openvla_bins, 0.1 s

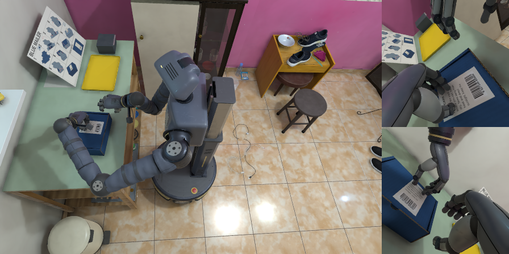R -431 -89 1177, -42 23 88, -91 -16 -39, 50, tips 15 15 124, 21 79 125, 4 79 125, -13 80 122, -27 82 110. L -557 -9 1180, -11 44 89, -1 90 -45, 25, tips 15 -27 124, 21 -67 125, 4 -67 125, -12 -67 121, -28 -70 109. Base. Camera 1184, 8 -47 -88

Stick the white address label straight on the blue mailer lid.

128 128 128 128 128 128 151 128 127 128 128 129 128 128 129 128 128 129 128 128 129 128 128 130 133 128 128 128 69 128 128 128 128 128 128 128 128 128 128 128 128 128 128 128 128 128 128
